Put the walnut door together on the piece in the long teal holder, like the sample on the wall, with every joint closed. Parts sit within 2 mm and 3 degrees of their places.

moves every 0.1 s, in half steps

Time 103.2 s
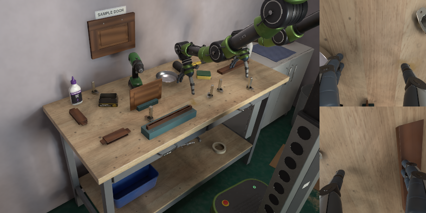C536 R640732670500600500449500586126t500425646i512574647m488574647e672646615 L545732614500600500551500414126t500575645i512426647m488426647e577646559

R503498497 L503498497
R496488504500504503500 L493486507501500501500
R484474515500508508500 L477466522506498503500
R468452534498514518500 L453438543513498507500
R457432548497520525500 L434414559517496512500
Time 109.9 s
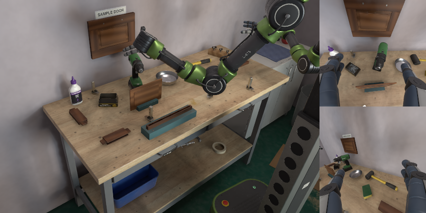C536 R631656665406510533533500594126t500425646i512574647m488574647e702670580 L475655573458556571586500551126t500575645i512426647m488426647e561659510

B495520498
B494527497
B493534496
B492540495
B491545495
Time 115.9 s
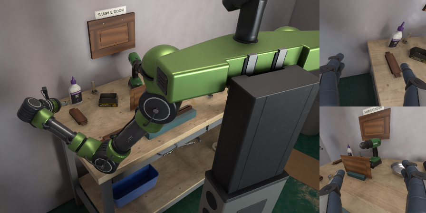C536 R542700581411510544544499590126t500425646i512574647m488574647e603715489 L377700510468559574591499541126t500573646i512429647m488429647e455703436

L518528579451496471500t500488500i500512500m500512500
L528534602437490464500t500489500i500511500m500511500
L540534615423482461500t500489500i500511500m500511500
L552534617417476466500t500489500i500511500m500511500
L565528610412470475500t500497500i500502500m500502500
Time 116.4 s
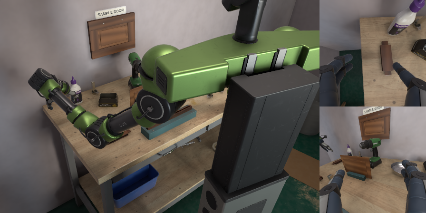C536 R542700581411510544544500590126t500425646i512574647m488574647e603715489 L384709531483593532586499551089t500554646i512447647m488447647e446690456

L573528598415468485500t500485500i500511500m500511500
L566534571430472494500t500499500i500501500m500501500
L552544547452480499500t500486499i500512500m500512500
L531546522475488503500t500503499i500499499m500499499
L515538507
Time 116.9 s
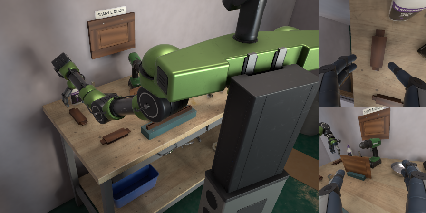C536 R542700581411510544544500590126t500425646i512574647m488574647e603715488 L395718543485598489577519561075t500546645i512454647m488454647e449677477

L504522498496498502500t500506500i500496500m500496500
L501510498
hold
hold
hold
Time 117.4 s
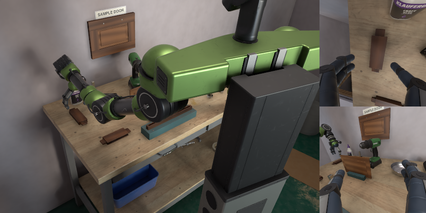C536 R542700581411510544544500590126t500425646i512574647m488574647e603715488 L395720543485598487577520561082t500550646i512451647m488451647e449677477

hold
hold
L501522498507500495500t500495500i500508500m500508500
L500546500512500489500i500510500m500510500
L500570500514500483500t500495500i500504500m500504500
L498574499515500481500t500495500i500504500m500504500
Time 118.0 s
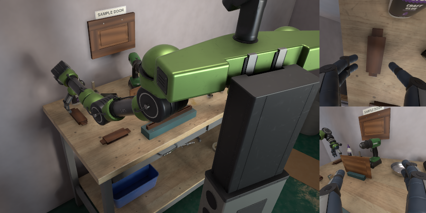C536 R542700581411510544544500590126t500425646i512574647m488574647e603715488 L395726543490599492578513562070t500546646i512458647m488458647e448677476

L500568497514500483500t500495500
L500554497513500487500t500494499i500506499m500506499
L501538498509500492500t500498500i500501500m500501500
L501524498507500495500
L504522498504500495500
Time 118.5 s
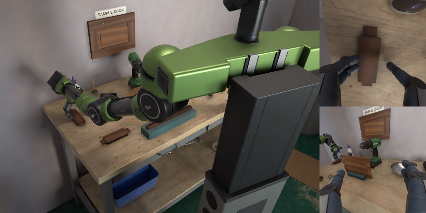C536 R542700581411510544544499590126t500425646i512574647m488574647e603714489 L395736543498600500578502562062t500540645i512461646m488461646e446676474

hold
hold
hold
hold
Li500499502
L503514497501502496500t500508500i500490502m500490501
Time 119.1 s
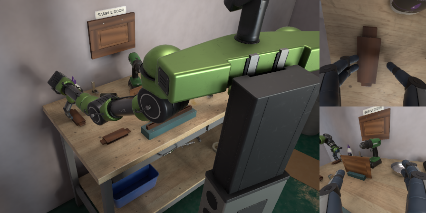C536 R543700581411510544544500590126t500425646i512574647m488574647e603714489 L395736544498600500578502563063t500541646i512460646m488460646e445676474

L503506497498500499500t500509500i500487502m500487501
L503486497496500502500t500508500i500486501m500487501
L501450498492500509500i500495500m500496500
L502432491489500514500i500501499m500501500
L501430483486500514500i500504499m500503500
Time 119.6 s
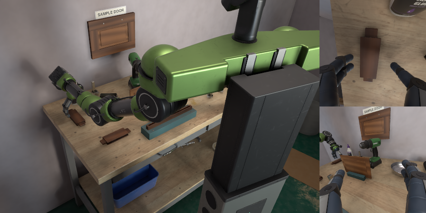C536 R542700581411510544544500590126t500425646i512574647m488574647e603715489 L395730543493600495578509562084t500550646i512449647m488449647e447677475

L495442481487500513500
L492456488490498510500
L491472495494498508500
L496484499
L498492499
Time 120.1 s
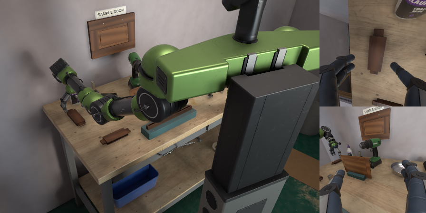C536 R542700581411510544544500590126t500425646i512574647m488574647e603715489 L393723541487599489576517562082t500550646i512451647m488450647e448677476

hold
hold
hold
hold
L501510498504500495500t500495500i500505500m500507500
L503526497508500493500m500510500
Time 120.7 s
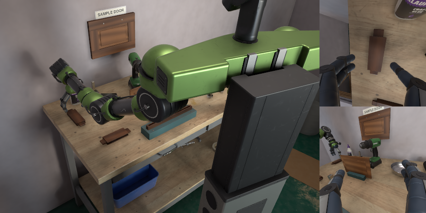C536 R542700581411510544544500590126t500425646i512574647m488574647e603715488 L393723541487599489576517562080t500549646i512452647m488452647e448677476

L501548496513500487500i500505500m500504500
L501564496514500486500t500495500i500505500m500504500
L499564494513500484500t500495500i500505500m500503500
L501556496511500486500i500503500
L501538498t500487498i500510499m500511498
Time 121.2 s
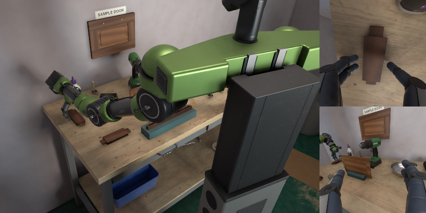C536 R542700581411510544544500590126t500425646i512574647m488574647e603715489 L393736541498600498578502563064t500541646i512460647m488460647e445677473

L501524498507500495500t500496500i500503500m500503500
L501512498504500498500t500502500i500499500m500499500
hold
L503500497m500497500
Li500499500
hold
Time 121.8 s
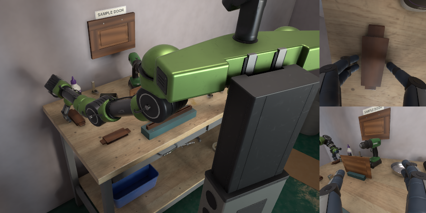C536 R542700581411510544544500590126t500425646i512574647m488574647e603715488 L393739541500600500578500563063t500540645i512461646m488461647e444676473

hold
Lt500495500i500505500m500505500
L504496498
L504496498500498500500t500495500i500505500m500505500
Lt500495500i500505500m500505500
Lt500495500i500505500m500505500
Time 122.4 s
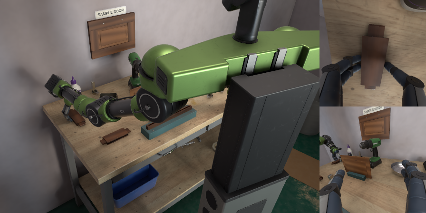C536 R542700581411510544544500590126t500425646i512574647m488574647e603715489 L393738541500600500577500564052t500535645i512466646m488466647e444676472

Lt500495500i500505500m500505500
Lt500500501i500505500m500501500
Lt500493499i500505499m500505499
Lt500479494i500515497m500516496
Lt500467486i500524492m500525492
Lt500466485i500527491m500528491
Lt500466485i500529490m500529490
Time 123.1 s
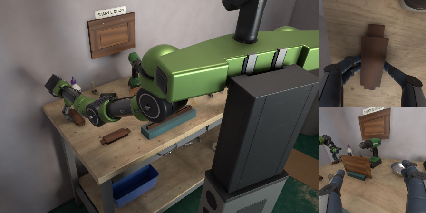C536 R542700581411510544544500590126t500425646i512574647m488574647e603715489 L393739541500600500577500564042t500528644i512469646m488469646e444677472

L503490497499500502500t500468487m500530490
L503476497496500505500
L503452500491500511500
L504426501486500517500
L507412498487502516500
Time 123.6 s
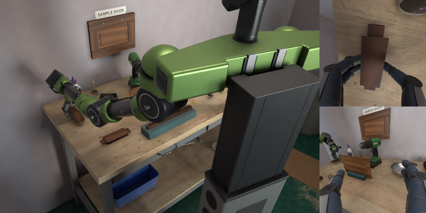C536 R542700581411510544544500590126t500425646i512574647m488574647e603715488 L393732541495600496577506564043t500529644i512469646m488469646e446677473

L512416494497504507500
L520432485511508499500
L533450475528514494500
L541460474547522497500
L545464483560528505500
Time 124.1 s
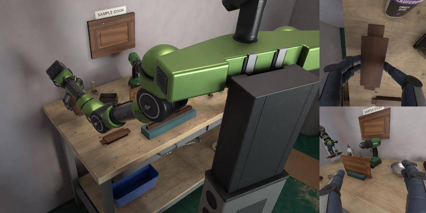C536 R542700581411510544544500590126t500425646i512574647m488574647e603715488 L397718539493599507581501558043t500529644i512469646m488469646e450685468

L542456498576530518500
L540444514586530531500
L542432521594524540500
L547424518597518545500
L556420507597510548500
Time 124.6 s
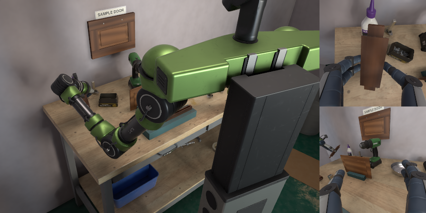C536 R542700581411510544544500590126t500425646i512574647m488574647e603715489 L406706542481574565592491537042t500529644i512469646m488469646e463703452

L568416493599502549500
L572418484593496547500
L569424476581490540500
L556438476563488530500
L540456479545488521500
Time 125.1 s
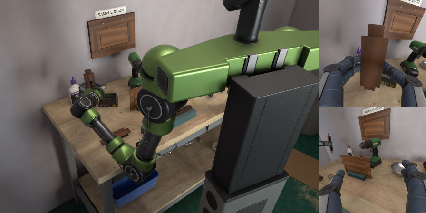C536 R542700581411510544544500590126t500425646i512574647m488574647e603715489 L419689540464514592593499536043t500529644i512469646m488469646e486715434

L524472486528492513500
L512486492515496507500
hold
hold
hold
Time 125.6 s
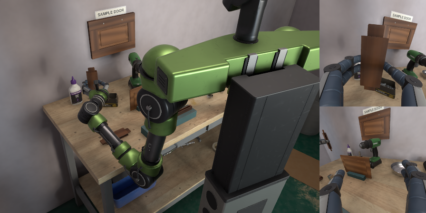C536 R542700581411510544544500590126t500425646i512574647m488574647e603715489 L422685539460500592592499540043t500529644i512469646m488469646e491716430

hold
B498495502
B495487505
Lt500469488i500530490 B491477509
B487468513
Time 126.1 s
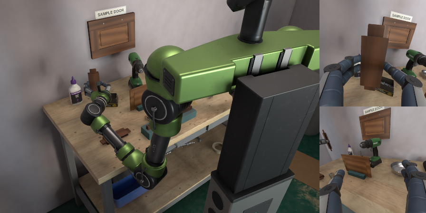C536 R545700581410511542542499591126t500425646i512574647m488574647e607715489 L426685536459500591591499541043t500529644i512469646m488469646e496716430

B483460516
B480452519
B478446522
B477441525
B476438526
